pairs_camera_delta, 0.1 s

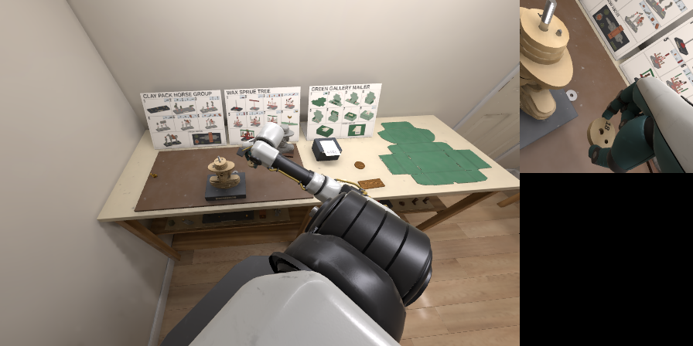R -37 -49 749, 1 64 77, -59 -62 53, 24, tips 15 18 124, 15 69 125, 6 45 65, -10 42 58, -21 41 53. Base. Head -45 50. Camera 694, 0 -64 -77

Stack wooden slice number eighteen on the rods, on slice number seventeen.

position x=-9 y=-35 z=-11 rotation rx=-0.1 ry=-6.8 rz=-7.3 grip=-15 thumb thumb_x=+1 thumb_y=+10 thumb_z=-1 index index_x=+1 index_y=-9 index_z=-2 middle middle_x=+0 middle_y=-1 middle_z=-2 ring ring_x=+0 ring_y=+0 ring_z=-1 little little_x=+0 little_y=+1 little_z=-2 | base forward=+0 left=+0 turn_left=+0.0 | head pan=+0.1 tilt=+0.0
